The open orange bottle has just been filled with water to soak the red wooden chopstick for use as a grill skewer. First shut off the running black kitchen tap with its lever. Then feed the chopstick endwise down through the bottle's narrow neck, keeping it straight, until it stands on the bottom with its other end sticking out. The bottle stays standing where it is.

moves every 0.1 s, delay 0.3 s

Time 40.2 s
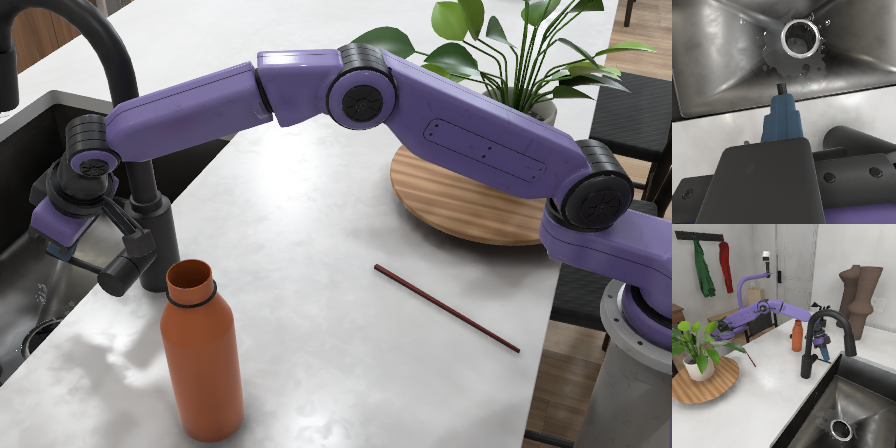C539 R416648419458586529535486593000e506585409

R529475484498503493500
R540477482497504492526
R549483488496504491500e528471503
R553489498496504491500
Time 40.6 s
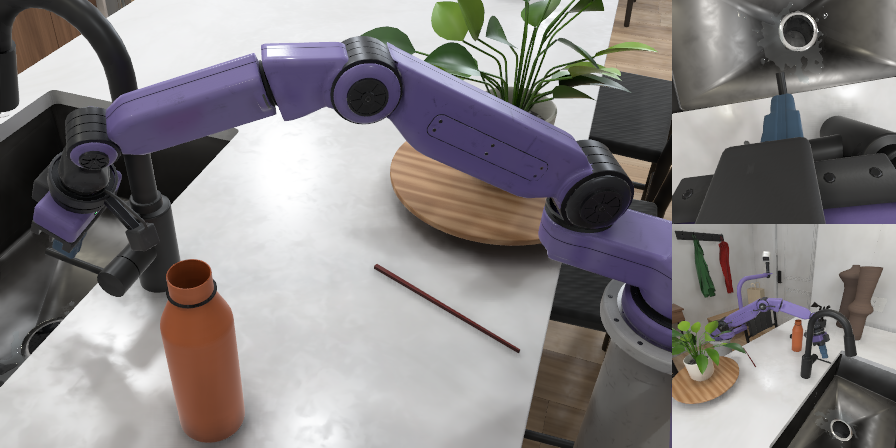C539 R420644417462588529535485592000e508582408

R554496508496504492500
R554503513496505493500
R552508518496505493500
R551510520496505494500
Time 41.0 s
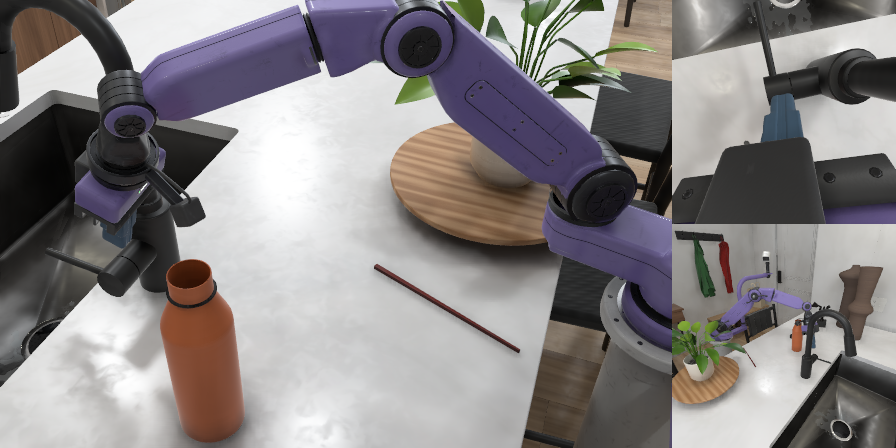C539 R440636413474593526539485591000e519569409

R550512522496505494500
R549515521496505494500
R549516520495506495500
R548517520495506496500
